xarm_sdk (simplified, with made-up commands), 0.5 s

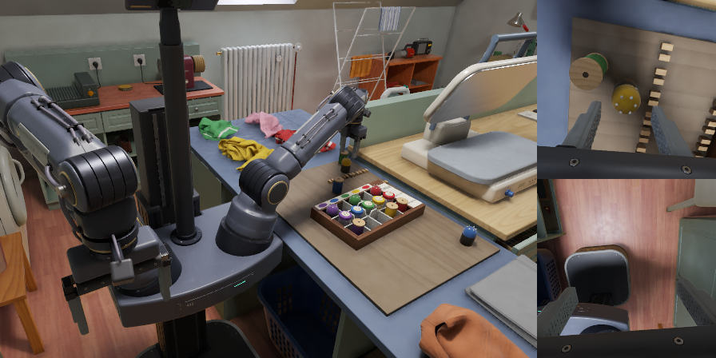R 370 -246 1137, 0 0 -100, 0 -100 0, 110. L -146 739 950, 0 0 -100, 100 6 0, 55. Base. Camera 813 -304 1598, -71 49 -50, 55 84 4
right.set_servo_cartesian([369.8, -246.2, 1136.6, 179.9, 0.0, -0.1])
right.set_gripper_position(850)
left.set_servo_cartesian([-145.9, 738.5, 949.7, 179.8, -0.1, 93.4])
left.set_gripper_position(423)
base.move(0.0, 0.0, 0.0)

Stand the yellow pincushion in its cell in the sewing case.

right.set_servo_cartesian([369.6, -246.3, 1136.6, 180.0, 0.0, -0.1])
left.set_servo_cartesian([-146.3, 738.0, 913.7, 179.8, -0.1, 93.4])
base.move(0.1, -0.1, 0.0)
